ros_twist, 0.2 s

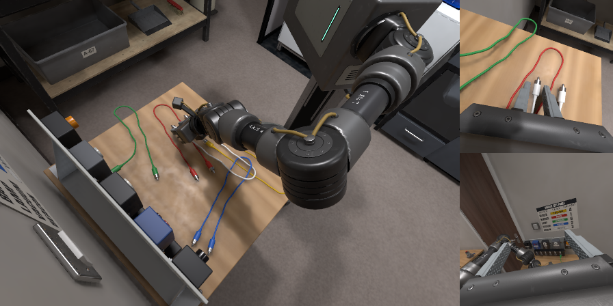R 411 -43 544, 57 82 -7, 81 -58 -8, 110. L 550 142 29, 41 -49 -77, -76 -65 0, 25. Base. Camera 592 605 699, -23 -45 -86, -96 23 14

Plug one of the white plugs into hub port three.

right_twist: {linear: {x: 0.000, y: 0.000, z: 0.000}, angular: {x: 0.00, y: 0.00, z: 0.00}}
right_gripper: {position: 0.110}
left_twist: {linear: {x: 0.007, y: -0.009, z: -0.042}, angular: {x: 0.01, y: 0.03, z: 0.02}}
left_gripper: {position: 0.020}
cmd_vel: {linear: {x: 0.000, y: 0.000}, angular: {z: 0.00}}
